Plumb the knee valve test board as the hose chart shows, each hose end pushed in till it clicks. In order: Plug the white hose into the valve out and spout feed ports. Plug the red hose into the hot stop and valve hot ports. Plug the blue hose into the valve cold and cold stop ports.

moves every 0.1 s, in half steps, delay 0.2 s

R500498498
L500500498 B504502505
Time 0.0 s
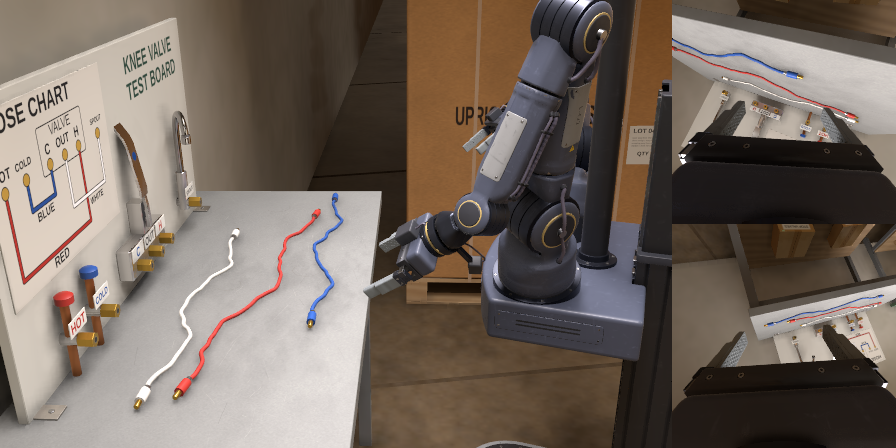C522 R584641724422558476513478403110e632548687 L512641545429558540473529408110e584535526

B514507519
R498500498 B526514537
B536520552
B542523560
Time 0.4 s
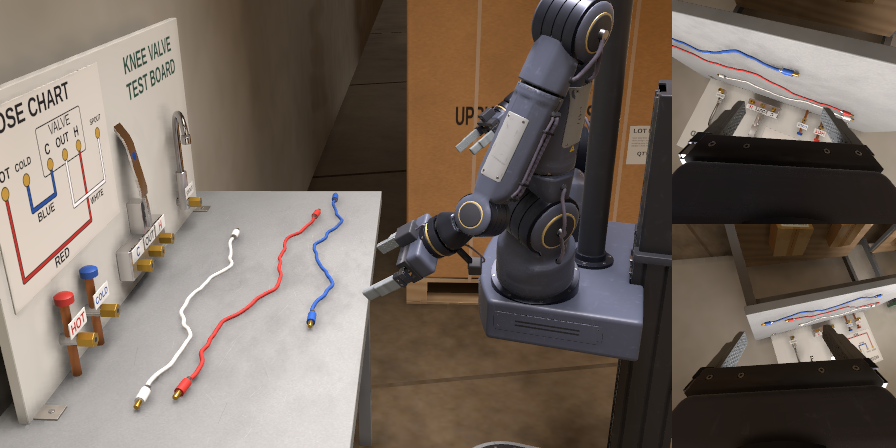C522 R576641722423558473517478404110e628548687 L510641541427558537476529407110e583535525

B544524563
B542523561
B535519551
B524513534
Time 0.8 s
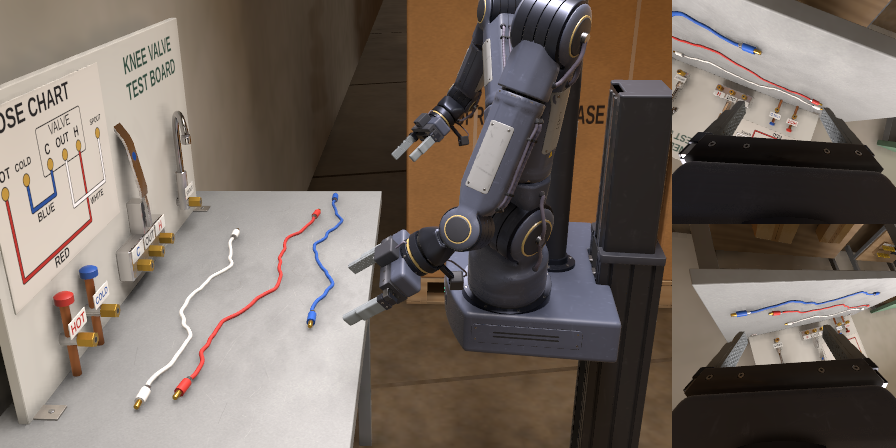C522 R532641710429558460533477408110e592548685 L499641520422558524493529405110e575535518

L508496501 B512506517
hold
hold
hold
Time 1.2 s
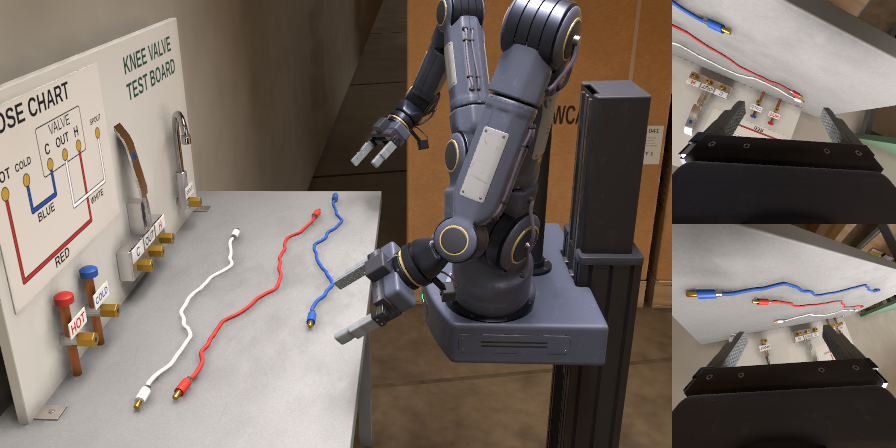C522 R512641701433558454541478412110e569548681 L496641509420558517501530404110e571535512

hold
hold
hold
hold
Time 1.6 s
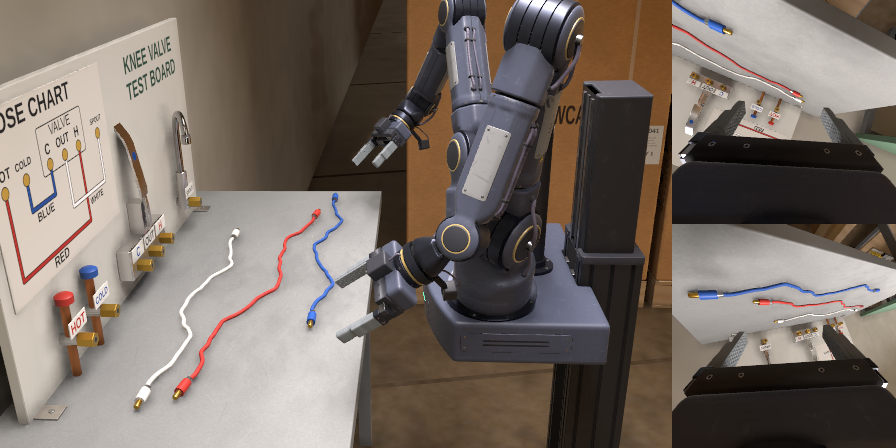C522 R512641702433558454541477412110e569548681 L496641509420558517501529404110e571535512

R496500496502498498460 L494500499498508498460
R489502491506496497460 L486502501496518496460
R475504484513492495460 L476502502493528493460
R466506477517488492500 L472502503491534491500
R458506472521484488500 L470504503487536491500
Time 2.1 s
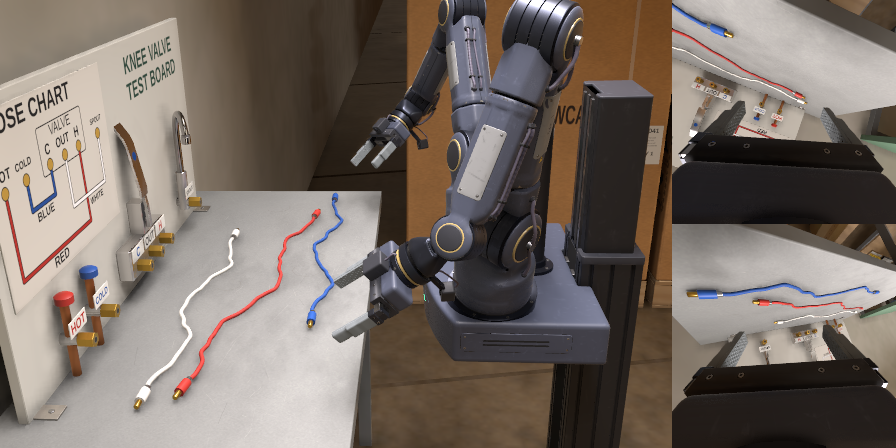C522 R511642701435561455542480412110e569547680 L494641510424560523493528404110e569536510

R455508470523482486460 L470506503485534493460
R453508467523482486460 L466506503483532492460
R453508469525482488466 L462506500481532492469
R451508469525482488500 L460504500479534492500
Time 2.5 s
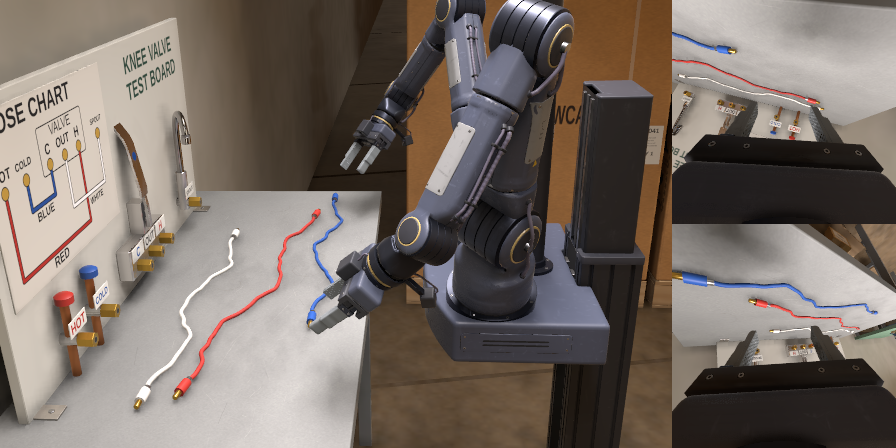C522 R503643695444571457550488414070e567545677 L488642511434567534473520406067e565536507

R451508469525482486500 L460506500477532492500
R451508469525482486500 L458506500474530494500
R453508469525482486500 L456508500474528494500
R453508469523482486500 L456508500475528492500
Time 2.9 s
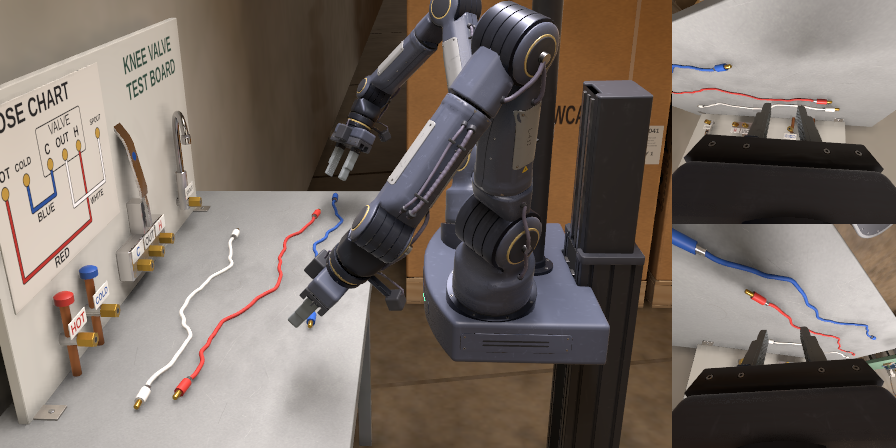C522 R491646688459584466562499422036e562544675 L478644511448577537449507414036e556539501

R453508471523482488500 L456508500473528491500
R451506471525482488500 L454508498471528491500
R451506471525482486500 L454508498471526491500
R452506473525482486500 L454508496471524491500
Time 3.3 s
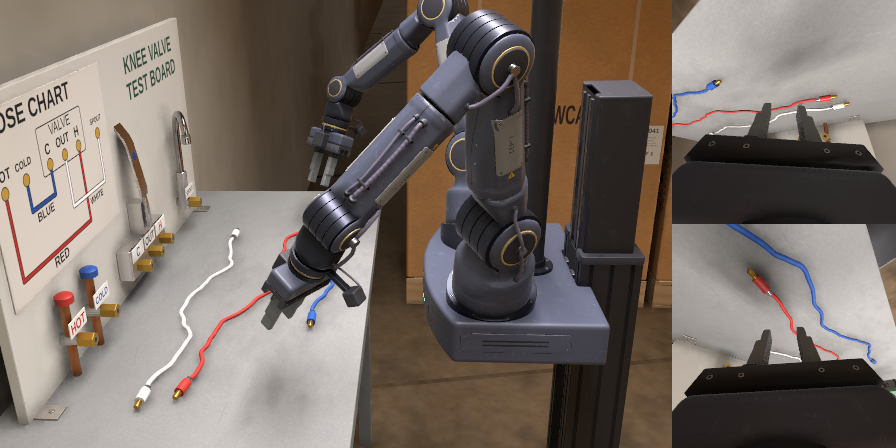C522 R481648683470592475571504430036e556545674 L469646511459586532435497424036e549540499

R453506471525482488500 L452508497471524489500
R452506473525482488500 L452508495471524489500
R451506471525482486500 L452508495469524489500
R451506471523482486500 L452506497469524489500
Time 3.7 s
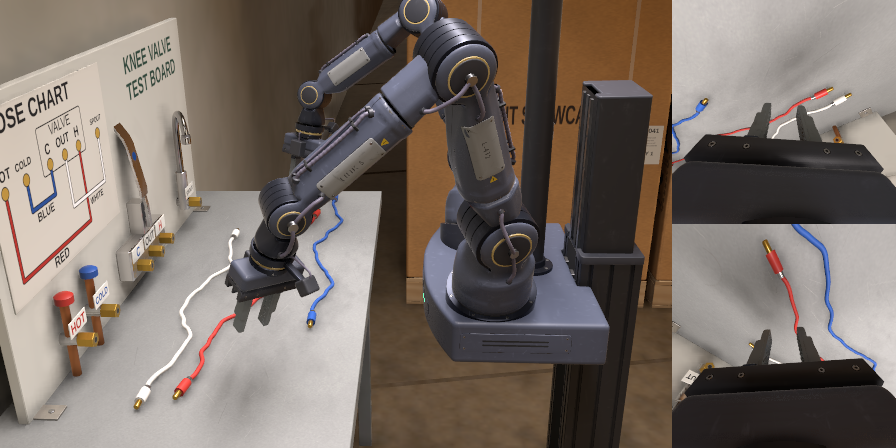C522 R471649676481598489580509441036e545547671 L459648510471594519421487440036e537543500

R451504471523482488500 L452506497469522489500
R452504475525482488500 L452506495469522489500
R452504473525482486500 L450506495469522487500
R450504473525482486500e435532462 L448506495469522487500
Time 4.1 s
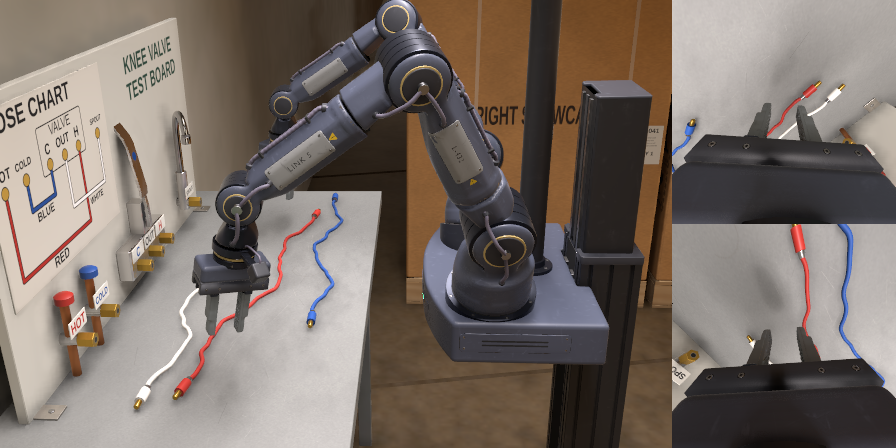C522 R459651670491599505588510454036e531551665 L448649510481598502411483458036e524547506

R448504473525482486500 L448506497469520487500
R448502473525482488500 L448506497469520487500
R451502471523482488500 L448506497469520485500
R449504471523480486500 L446506497469520485500
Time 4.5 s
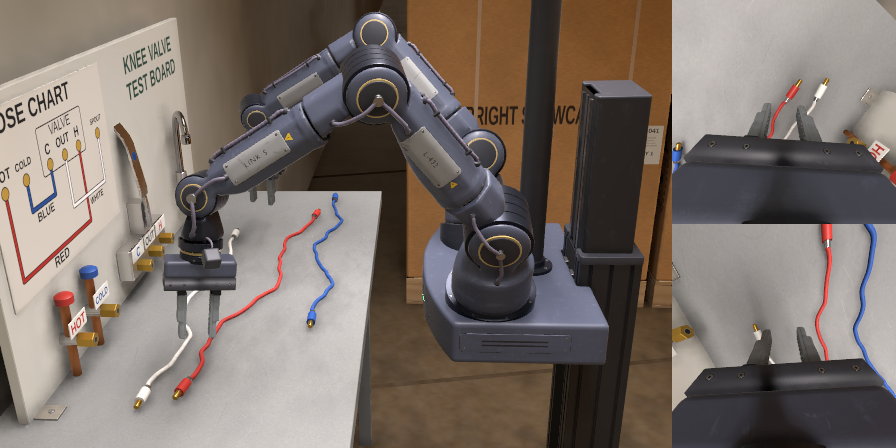C522 R447652664500597525595508470036e515559654 L435651509490597479403486478036e507555517

R448510473523482486500 L444508495469518485500
R456516480521484490500 L450512495473518487500
R467520487517488494500 L460516494477516490500
R478522494510492497500 L471522493483512492500
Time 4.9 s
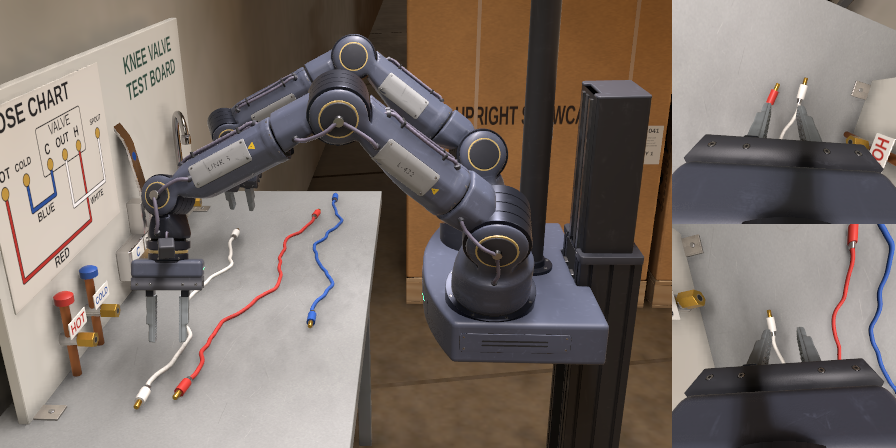C522 R437653659505592540598503483036e506567645 L425653508496592462400493493036e498564524

R484524496506496497500 L475530492490508495500
R492518501504498498500 L487524491494506497500
R500510504 L495514493
hold
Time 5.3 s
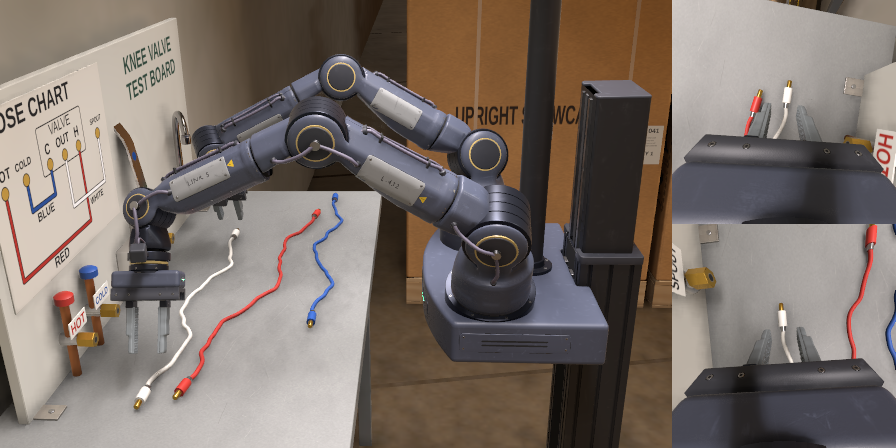C522 R431659657506587548599499489036e499576639 L417659506498587450400500503036e489576530

hold
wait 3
L504498500
R504498498 L504496498
hold
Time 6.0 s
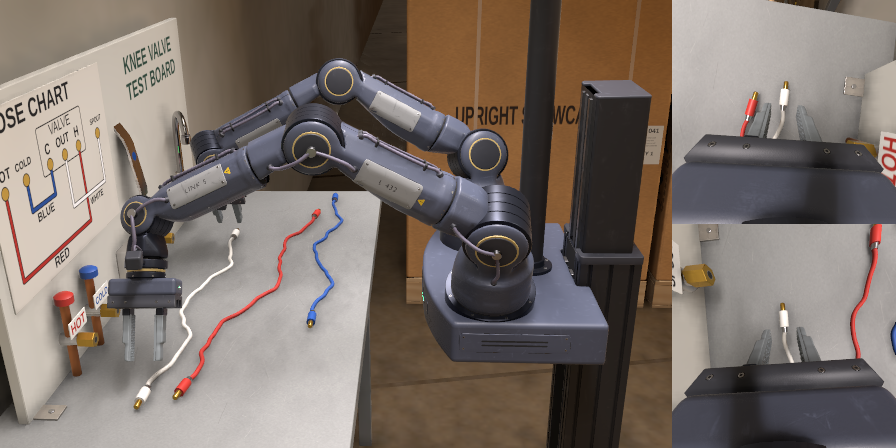C522 R431659657505587549599500489036e499576639 L416660506498586450400500504036e489576530

hold
hold
R505518513 L503518492500504500500e493512487
R506536525500498500500 L502538482500508500500
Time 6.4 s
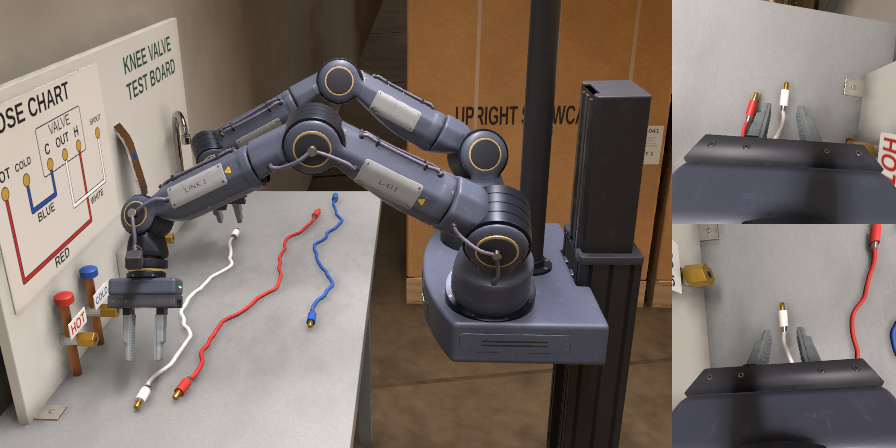C522 R431659657505587549599500489036e499575639 L416659505498586450400500504036e489576530

R505546531 L500546476500508500500
R505544527 L498542476500506500500
R506538525 L500536478500504500500
R504530518 L502528482
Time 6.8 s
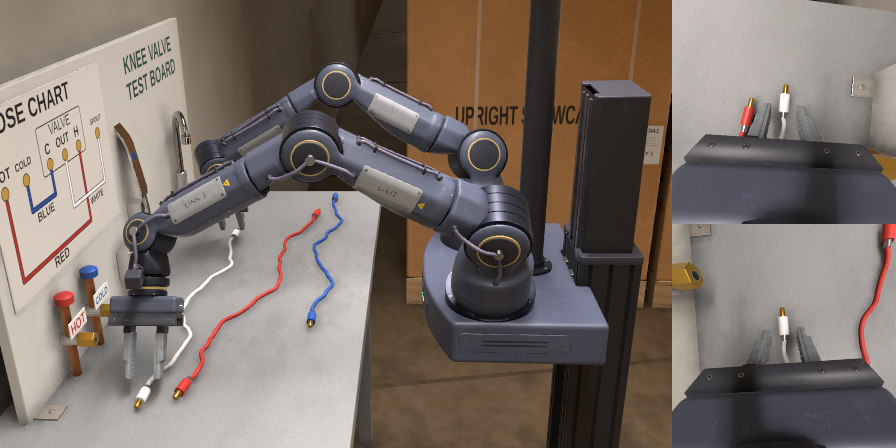C522 R431667662505587549600500490036e498578641 L416667501496586450400500509036e488578527

R503516510 L501516490
hold
hold
R504498500500498500464 L502496500500500500464
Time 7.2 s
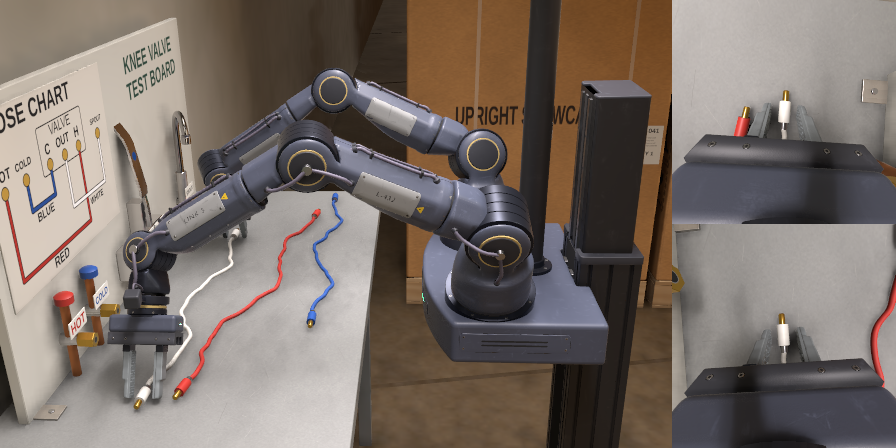C522 R432672665505587549600500490036e497581642 L416673498496586450400501510036e486581525

hold
hold
hold
hold
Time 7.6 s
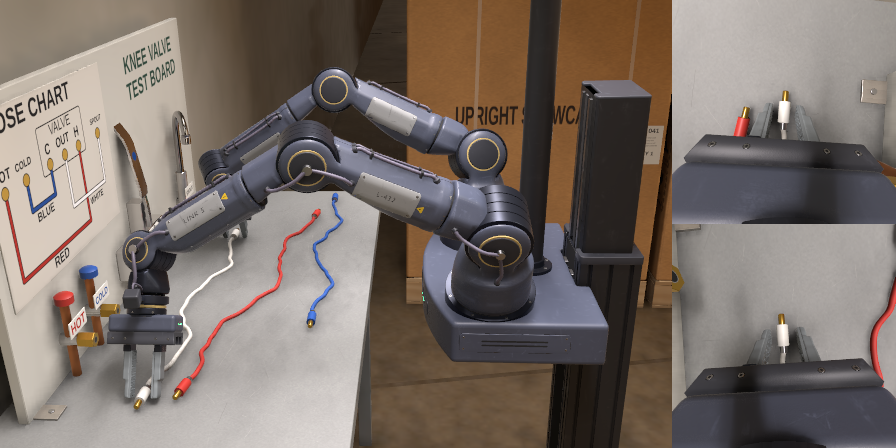C522 R432672665505587549600500491036e497580642 L416672498496586450400501510025e486581525

hold
hold
hold
R500494502500494500500 L503480514500508502500
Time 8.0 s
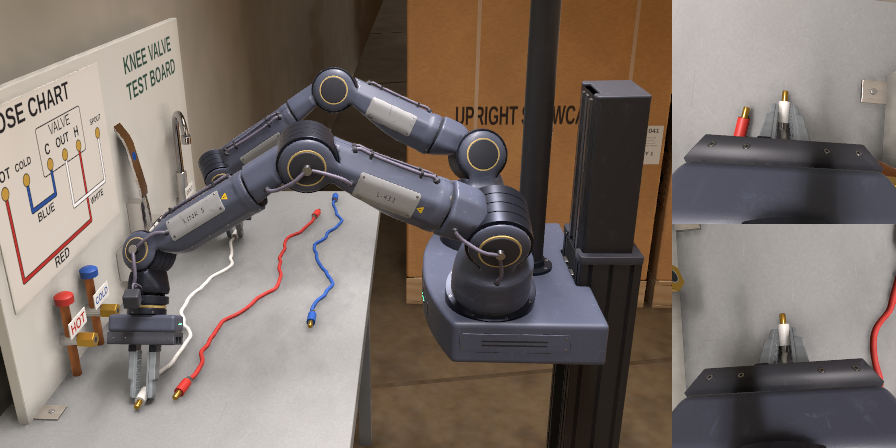C522 R432672665505587549600500491015e497580642 L416672498496586450400501510015e486582525

R500486502500486500500 L503460528500518502500
R500476504500476502500 L502434546502528500500
R497468506500468502500e522468520 L503422555502534498500
R497462508498462500500 L502416564500538500500
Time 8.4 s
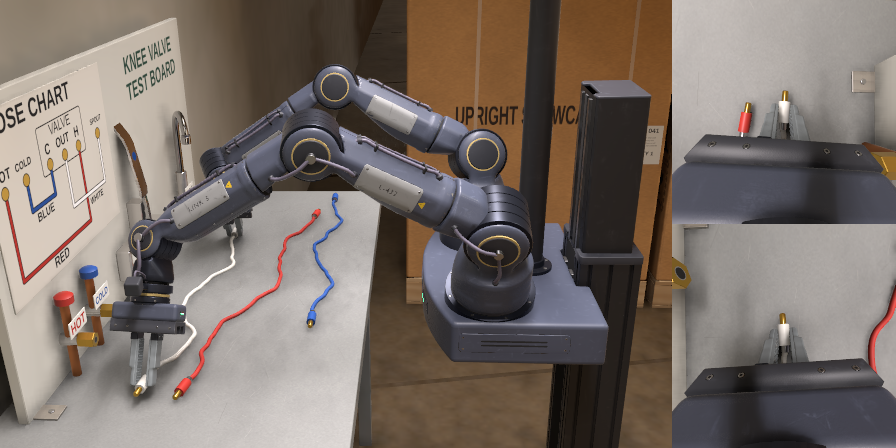C522 R432670665500587549600500501015e499577643 L416665504489587451402500521015e490574527

R497458508498460500500 L504422569500538500500
R495458508500460500500 L503434575500538500500
R495462508500462500500 L502448581500538500500
R497466510500462500500 L503466591500540500500
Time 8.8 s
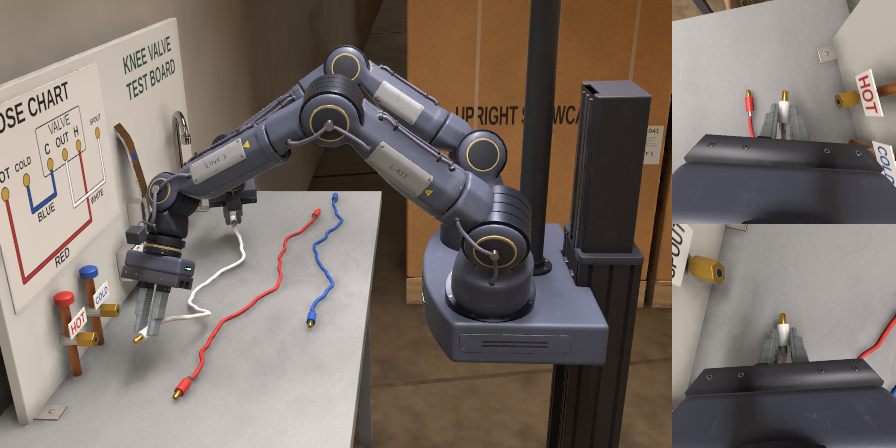C522 R431663667488587547597500525015e503571647 L416650516478587455410500544015e497565528

R497468512500462500500 L505480595500540498500
R497470510498460500500 L506494601502538498500
R497474510498460500500 L506502607502538500500e500498520
R497478512500462500500 L506508609502538500500e496504524
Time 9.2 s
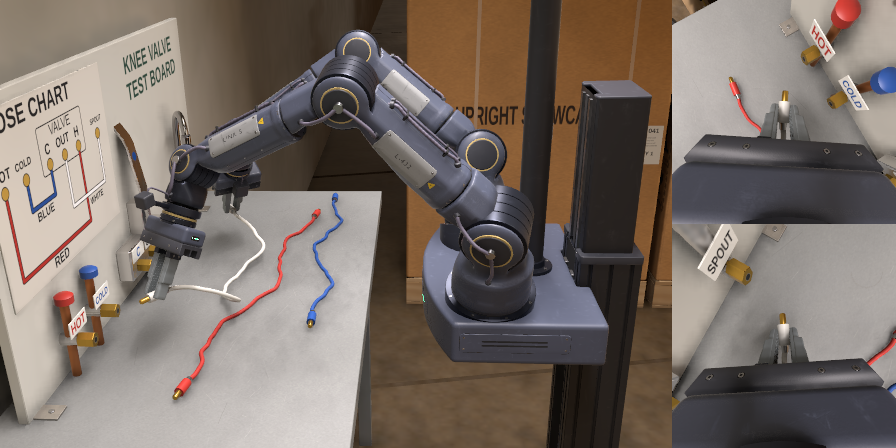C522 R429655669474587541584500555015e511563654 L416644538465587465429501571015e502558533

R497480510500462502500 L507510611500540500500e493506527
R497486510500462500500 L508510609500540500500
R499488514500462500500 L508508609502538500500
R499490514498462500500 L508510609502538500500
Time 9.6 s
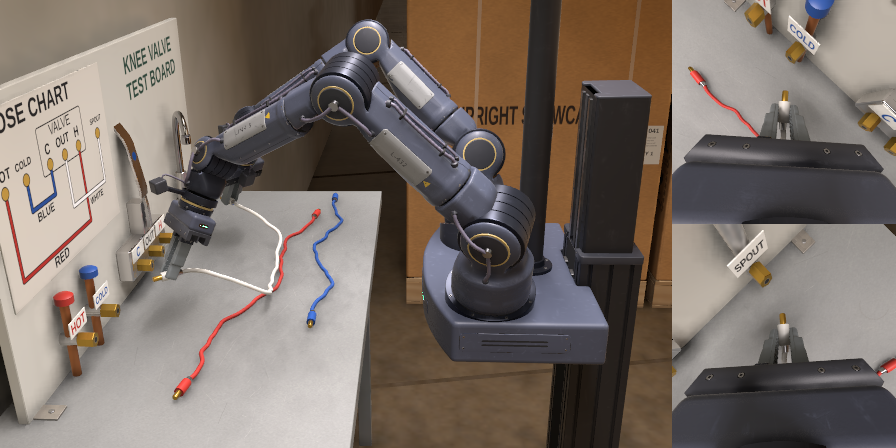C522 R428652672463587532565500576015e517559661 L417646561456587476453501588015e502558538

R498492516498460500500 L507508611502540500500
R498496520500460500500 L509508611500540500500
R498500524500462500500 L508510607500538500500
R496502524500462500500 L504514601502536500500
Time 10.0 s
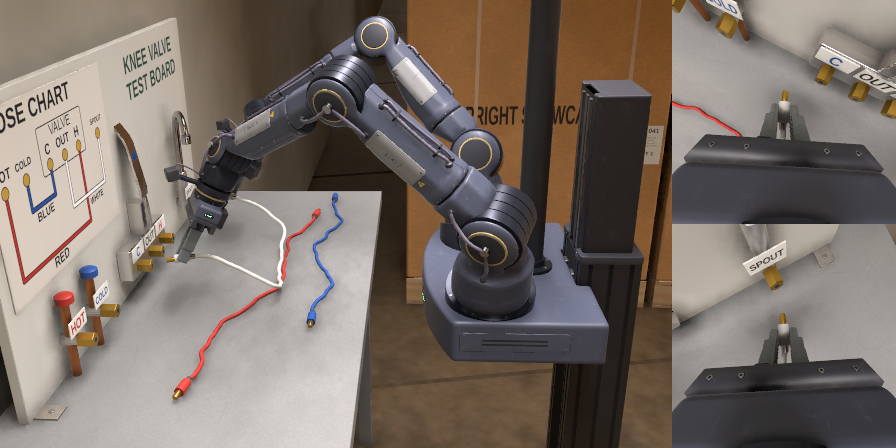C522 R428650675456588519540500592015e522560670 L419649585452587490480500598015e500562546

R492506519500464500500 L501518591502534500500
R485518515500468500500 L492526566502528500500
R479528512500476500500 L482530537500520500500
R479526506 L481526514500512500500
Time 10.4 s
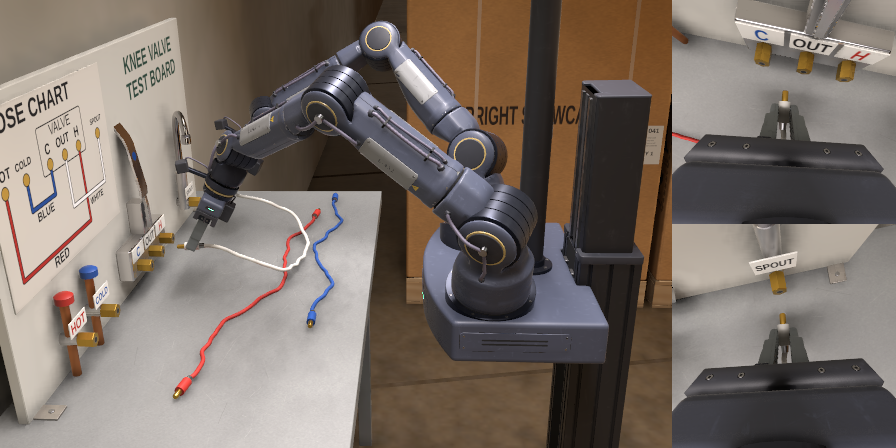C522 R425653680453588507515500599015e524566679 L418653604451587502504500600015e497568552

R484514500500496502500 L485514507
R494502499 L492504499
R500500498
R502498498
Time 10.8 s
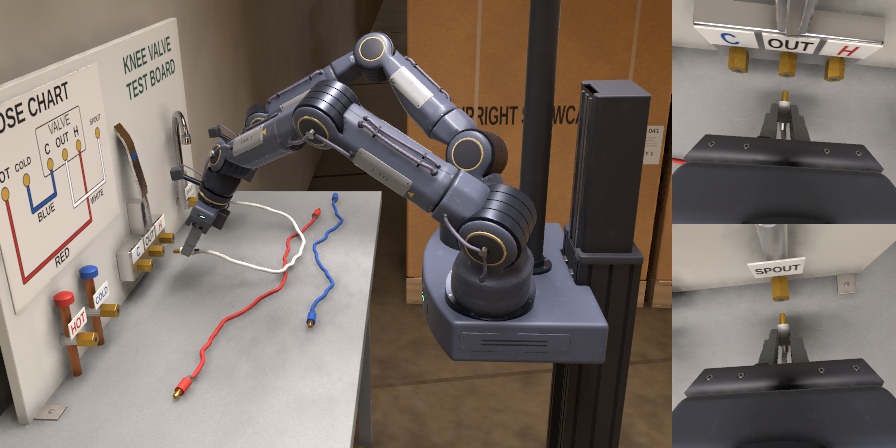C522 R422657681452587504510500600015e521571681 L415657607451587505509500600015e494572553

hold
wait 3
R500496496 L502498496
hold
hold
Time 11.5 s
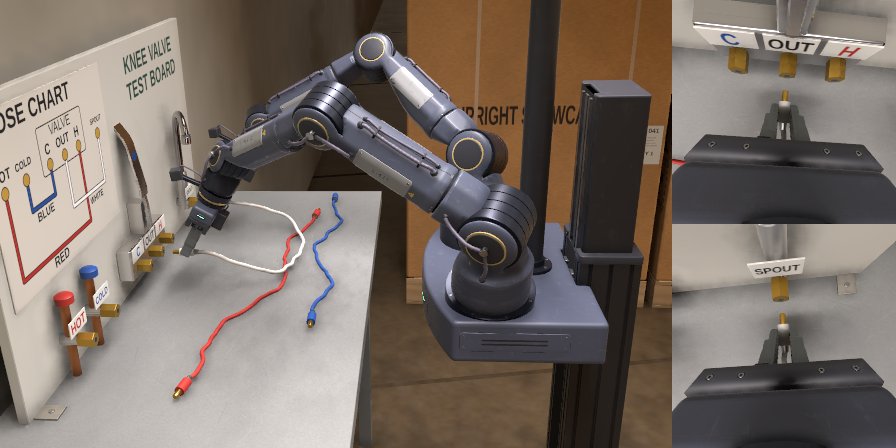C522 R422657681452587505510500599015e521571681 L414657607451587504509500600015e494573553

hold
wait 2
R490498499500498498500 L486498499e488520497
R480500502 L474498502
R478500502 L472500501
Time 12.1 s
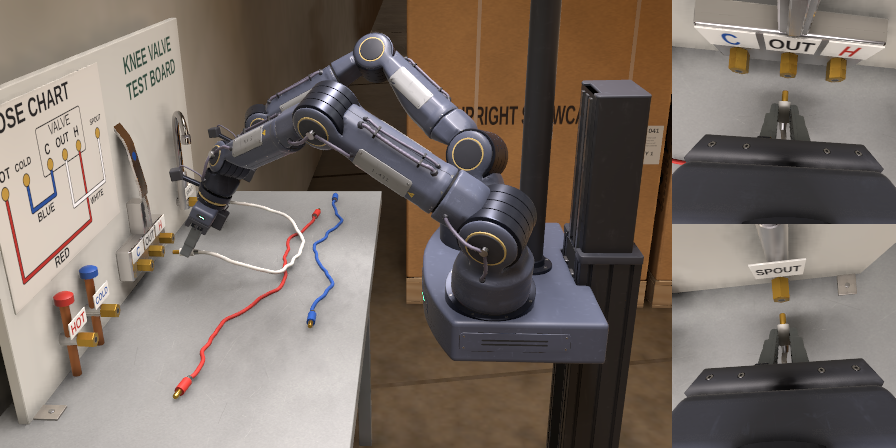C522 R421657681452587505510500600015e521571681 L414657606451587504509500600015e494573553

R484498498 L482498502
R488496497 L490496501
R490498497 L492496499
hold
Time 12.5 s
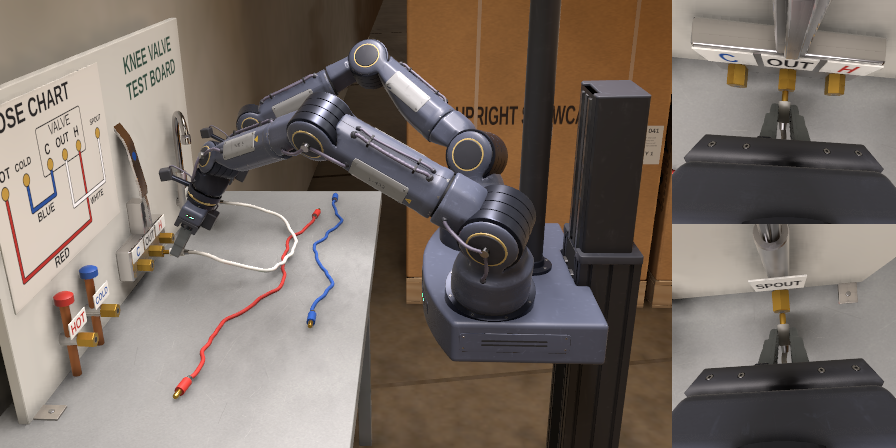C522 R417657682452588504509500600015e518574681 L409657607451587504509500600015e491577554

hold
hold
R488498499 L486498499
R474498502 L472498499
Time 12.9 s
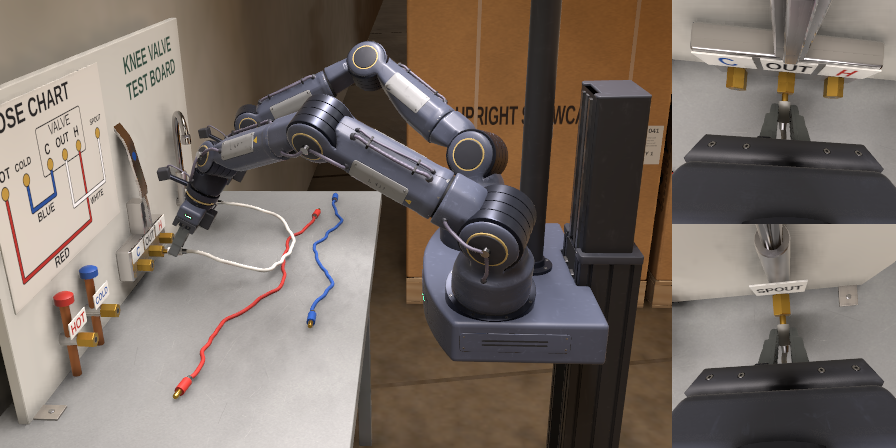C522 R416657682452588504509500600015e517575681 L408657607451587505509500600015e491578554

R466498503 L464500501
R468496501 L466498501
R468496501 L468498501
R480496500 L478498500
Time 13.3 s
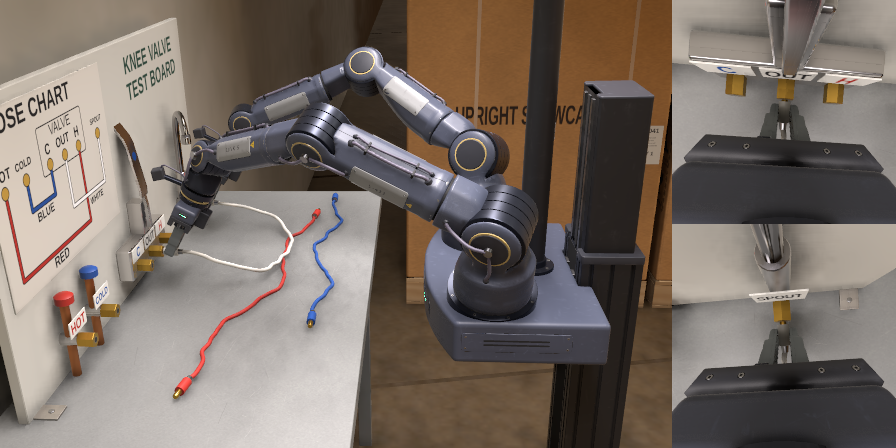C522 R413657682455589504509500600015e514579680 L405657608453588504509500600015e489583555

R494496499e509496509 L490498499
R506498499 L502498496
R508498497 L504498496
hold
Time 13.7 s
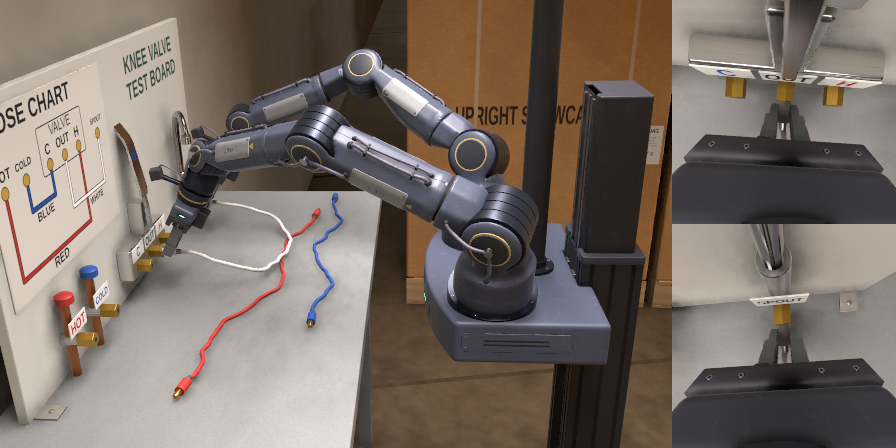C522 R413657682453588504509500600015e514579680 L405657608452588504509500600015e489582555

L502498496
L502498496500500502500
hold
R504496496500500500521 L502498496500500500521
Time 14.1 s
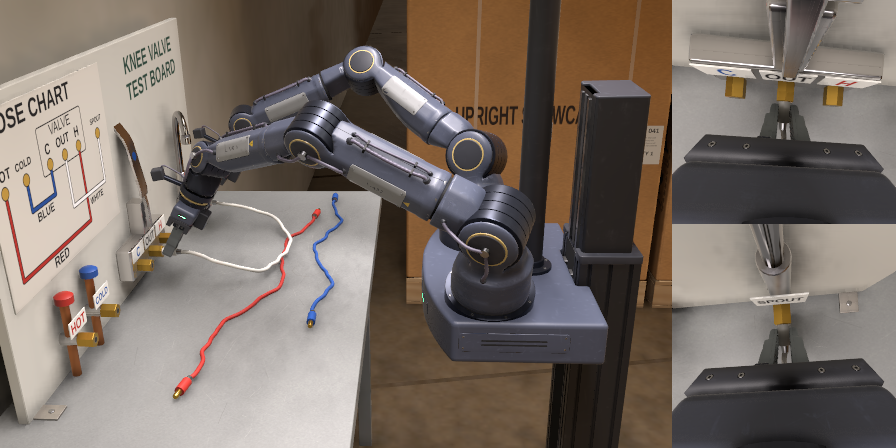C522 R413657682452588504509500600015e515578681 L405657608451587505510500600015e490581555

hold
hold
hold
R504496500
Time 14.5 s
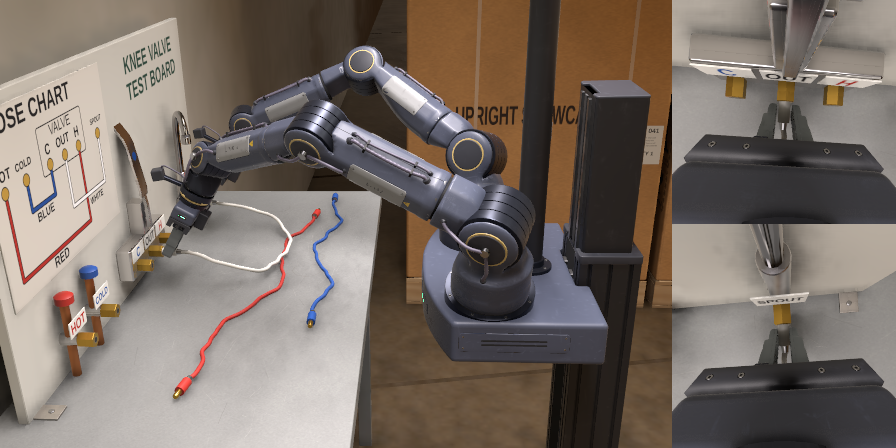C522 R413657682452588504510500600017e515578681 L405657607451587505510500600028e490581555

hold
R504496498 L504496498
R514480497500508500500 L512482497500494502500
R528462499500516500500 L523466494500488502500
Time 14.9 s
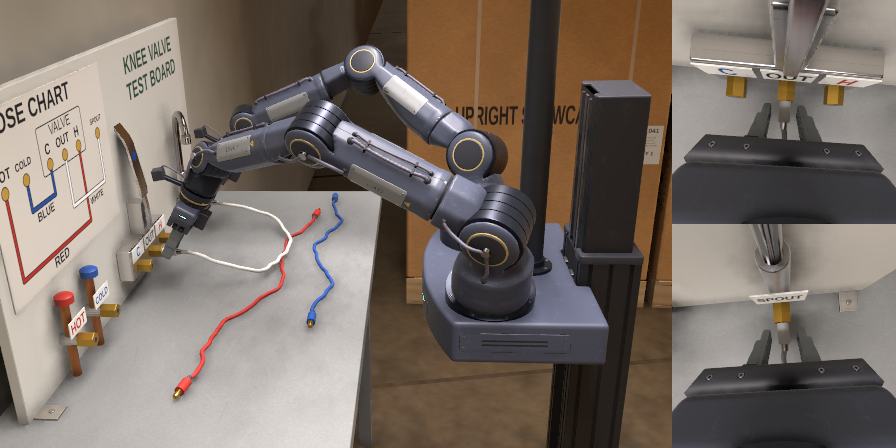C522 R413657682452588504509500600036e515578681 L405657607451587505510500600036e490581555

R546448498500526500500 L538452485500480500500
R557448497500534500500 L543446472500474498500
R554460499500538500500 L540456456502470500500
R546480502500538498500 L532476439500468500500
